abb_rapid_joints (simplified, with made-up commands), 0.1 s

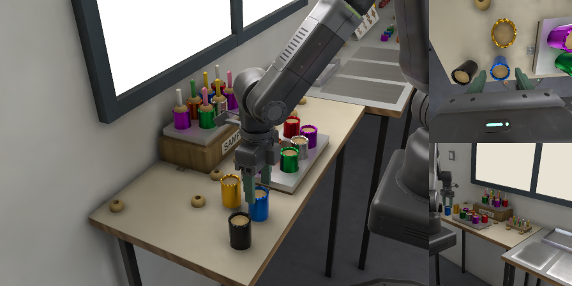R joints -45 34 106 0 40 45, 382 230 77, 0 0 -100, 0 -100 0, 64. Torso joints 424. Base. Camera 60 863 607, 48 -72 -50, -85 -52 -7
MoveAbsJ [-44.9,33.8,106.3,0.3,40.1,44.6], v10, fine, tool0;
g_MoveTo 64.3;
Set_torso [424.2];
Set_base [0.0,0.0,0.0];

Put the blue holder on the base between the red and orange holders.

MoveAbsJ [-44.9,36.6,106.8,0.3,36.7,44.7], v150, fine, tool0;
Set_base [0.1,0.2,0.0];
